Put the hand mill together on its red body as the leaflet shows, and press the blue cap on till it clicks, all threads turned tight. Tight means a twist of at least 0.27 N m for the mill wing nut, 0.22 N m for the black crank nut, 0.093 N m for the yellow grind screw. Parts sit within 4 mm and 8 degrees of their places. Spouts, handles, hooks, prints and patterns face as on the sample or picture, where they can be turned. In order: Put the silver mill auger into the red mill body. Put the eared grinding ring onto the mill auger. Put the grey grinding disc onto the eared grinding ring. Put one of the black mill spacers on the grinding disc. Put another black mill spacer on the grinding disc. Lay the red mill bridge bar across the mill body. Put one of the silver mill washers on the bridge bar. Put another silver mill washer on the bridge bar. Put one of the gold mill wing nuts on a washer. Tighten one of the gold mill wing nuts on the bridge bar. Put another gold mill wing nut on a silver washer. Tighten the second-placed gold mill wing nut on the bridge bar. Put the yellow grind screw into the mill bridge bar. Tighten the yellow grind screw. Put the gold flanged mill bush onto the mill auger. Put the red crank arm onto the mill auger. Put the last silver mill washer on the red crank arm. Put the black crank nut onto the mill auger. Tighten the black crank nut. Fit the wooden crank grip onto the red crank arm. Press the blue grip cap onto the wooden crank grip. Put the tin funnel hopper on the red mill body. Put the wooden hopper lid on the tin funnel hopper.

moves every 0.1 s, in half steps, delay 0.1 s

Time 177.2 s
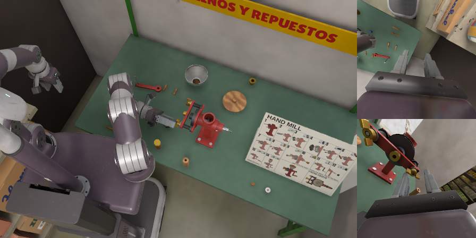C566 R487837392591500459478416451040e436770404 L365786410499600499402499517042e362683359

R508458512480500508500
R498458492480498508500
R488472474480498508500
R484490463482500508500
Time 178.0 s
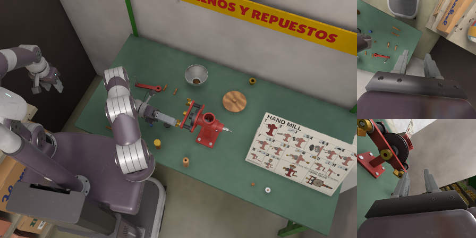C566 R485829389591500460490403477040e433761404 L365786410499600499402499517042e362683359

R506536506480500508500
R513530523480500508500
R520518536480500510500
R522504543480500510500
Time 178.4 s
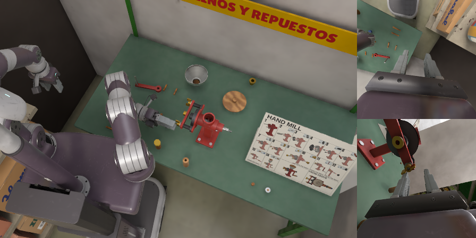C566 R485836389591499459495400492039e434769404 L365786410499600499402499517042e362683359

R523494547482500510500
R519484542482498508500
R513470527480498508500
R505460509480498508500
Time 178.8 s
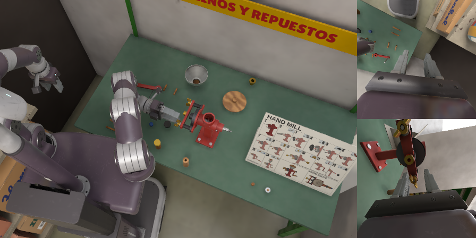C566 R490835398591499458502400507040e439769406 L365786410499600499402499517042e362683359

R496464489482500508500
R489474470482500508500
R484482461480500508500
R483488459480500508500
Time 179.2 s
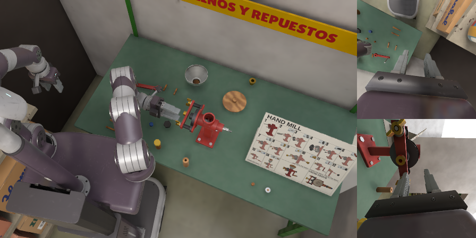C566 R489829397591500459509403521040e439762406 L365786410499600499402499517042e362683359

R486506462480500508500
R489524472480502508500
R497536490480502508500
R506540506480502510500
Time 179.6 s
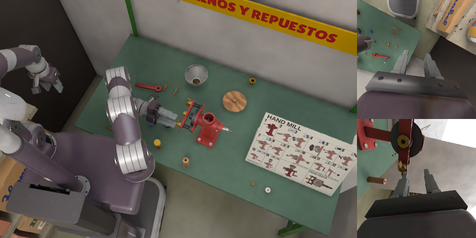C566 R486830391591499459515408535039e435762405 L365786410499600499402499517042e362683359

R513536523480500510500
R519530534480500510500
R521520542482500510500
R521508542482498510500
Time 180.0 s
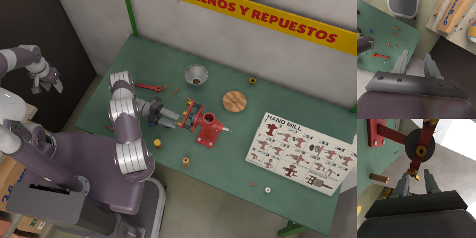C566 R488837395591499459521415548040e438771405 L365786410499600499402499517042e362683359

R517488534480498508500
R512470524480498508500
R504462505482498508500
R496462487482500508500
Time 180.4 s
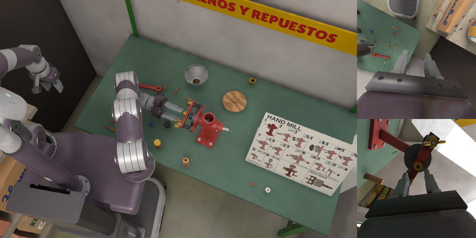C566 R492836402591499459527425560040e442771407 L365786410499600499402499517042e362683359

R490464474480500508500
R486468469480500508500
R485488465480500508500
R487510464480502508500
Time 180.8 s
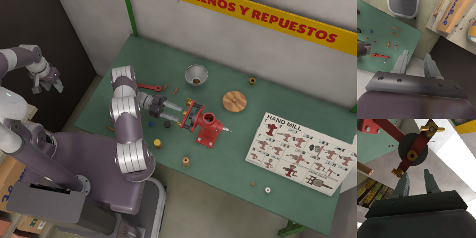C566 R490829398591500459531436570040e439762407 L365786410499600499402499517042e362683359

R492528473480502508500
R496540487482502508500
R503546503489500505500
R509546516
